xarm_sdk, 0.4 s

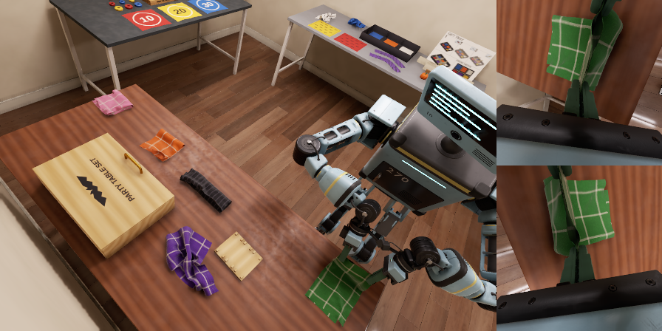R 525 -44 112, 43 20 -88, 90 0 44, 2. L 526 71 115, 43 -21 -88, -90 0 -44, 2. Base. Camera 1133 -213 1005, -57 -30 -76, -64 75 19
right.set_servo_cartesian([524.6, -44.3, 111.8, 153.5, -10.4, 95.3])
right.set_gripper_position(18)
left.set_servo_cartesian([525.8, 70.9, 114.7, -153.5, -11.0, -95.2])
left.set_gripper_position(18)
base.move(0.0, 0.0, 0.0)

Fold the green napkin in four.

right.set_servo_cartesian([495.7, -49.7, 111.8, 154.1, -10.0, 95.3])
right.set_gripper_position(0)
left.set_servo_cartesian([496.8, 66.1, 115.0, -153.6, -11.1, -95.2])
left.set_gripper_position(0)
base.move(26.8, 5.3, 0.0)
